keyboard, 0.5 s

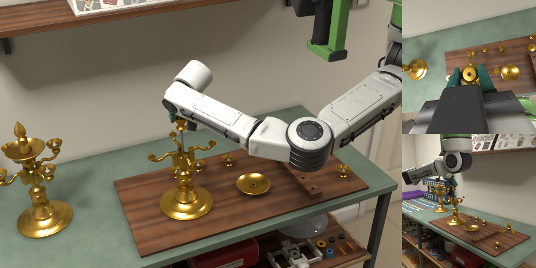R -84 686 1177, -22 79 58, 94 0 35, 41. Base. Camera 1035, -2 54 84, 100 4 0

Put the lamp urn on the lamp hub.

> f65 x10
